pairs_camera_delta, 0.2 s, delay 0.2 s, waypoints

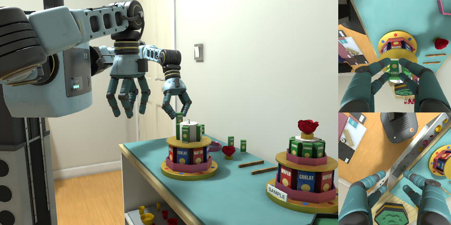R -97 -7 722, 2 98 18, 46 -17 87, 35, tips 19 -26 131, 19 25 131, -19 26 131, -19 -26 131. L 32 6 1078, 13 97 -21, 96 -6 28, 15, tips 18 16 131, 19 -16 131, -19 -18 132, -19 17 132. Base. Camera 398, -2 -98 -18

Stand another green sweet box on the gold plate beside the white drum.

R: position x=+0 y=+0 z=+0 rotation rx=+0.0 ry=+0.1 rz=-0.2 grip=+1 thumb thumb_x=+0 thumb_y=+2 thumb_z=+0 index index_x=+0 index_y=+0 index_z=+0 middle middle_x=+0 middle_y=+0 middle_z=+0 ring ring_x=+0 ring_y=+1 ring_z=+0 | L: position x=+8 y=+9 z=-6 rotation rx=-0.6 ry=-6.3 rz=-1.5 grip=+1 thumb thumb_x=+0 thumb_y=+0 thumb_z=+0 index index_x=+0 index_y=-1 index_z=+0 middle middle_x=+0 middle_y=+6 middle_z=-2 ring ring_x=+0 ring_y=-5 ring_z=-2 | base forward=+0 left=+0 turn_left=+0.0
